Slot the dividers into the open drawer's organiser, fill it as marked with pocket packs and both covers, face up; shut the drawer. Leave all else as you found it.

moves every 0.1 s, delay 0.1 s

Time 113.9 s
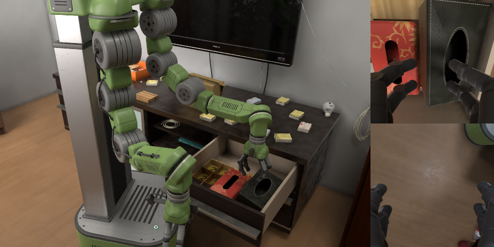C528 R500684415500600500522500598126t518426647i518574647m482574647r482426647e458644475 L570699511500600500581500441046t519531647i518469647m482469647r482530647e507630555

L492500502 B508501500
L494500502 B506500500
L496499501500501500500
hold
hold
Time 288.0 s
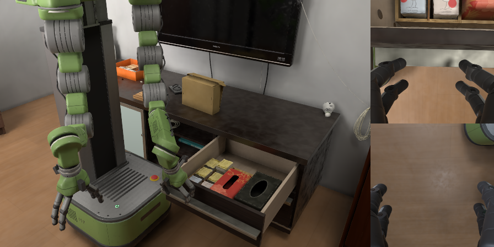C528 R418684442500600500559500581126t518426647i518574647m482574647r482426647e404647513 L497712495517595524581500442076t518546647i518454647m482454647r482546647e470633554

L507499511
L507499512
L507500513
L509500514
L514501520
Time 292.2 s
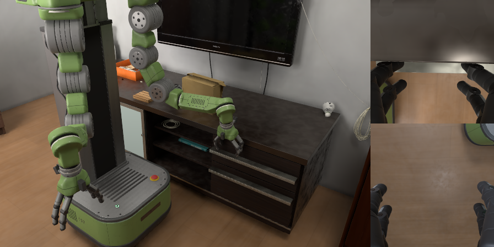C528 R419684442500600500558500581126t518426647i518574647m482574647r482426647e404647513 L552710573515597520581500442094t520556647i518445647m482447647r482553647e474644594

L482468475492500506500t499512500i500484499m500482499r500518499
L485462478491500506500t499508500m500487499
L487461481492500506500
L489464484493500506500r500502500
L491471487494500505500
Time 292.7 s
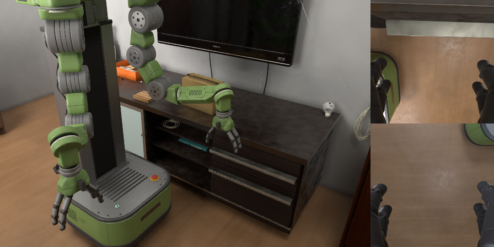C528 R418684442500600500559500581126t518426647i518574647m482574647r482426647e404647513 L544692560505600506581499442126t519574647i518426646m482426646r482574646e474640593

L494479491495500504500
L497488496
hold
hold
hold
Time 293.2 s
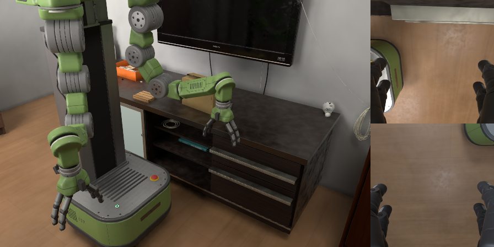C528 R418684442500600500559500581126t518426647i518574647m482574647r482426647e404647513 L541684556501600500581499442126t519574647i518426646m482426646r482574646e475638593

L499500500
hold
hold
hold
hold
hold
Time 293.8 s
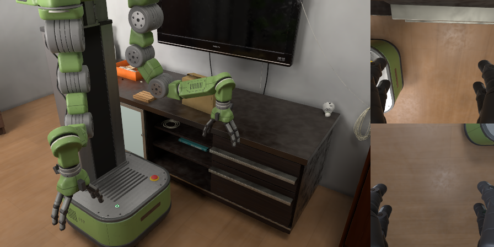C528 R418684442500600500559500581126t518426647i518574647m482574647r482426647e404647513 L541684556501600500581500442126t519574647i518426646m482426646r482574646e475638593

hold
hold
hold
hold
hold
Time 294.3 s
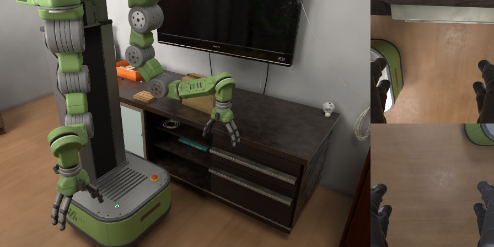C528 R418684442500600500559500581126t518426647i518574647m482574647r482426647e404647513 L541684556501600500581500442126t519574647i518426646m482426646r482574646e475638593

done
